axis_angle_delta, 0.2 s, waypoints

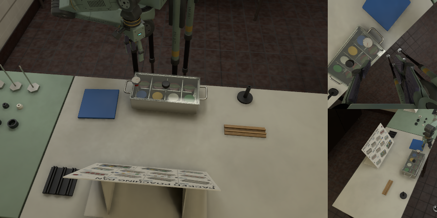R 476 100 200, 0 0 -100, -48 -88 0, 60. Base. Camera 1162 516 933, -53 -22 -82, -39 92 0

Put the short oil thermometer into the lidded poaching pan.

done
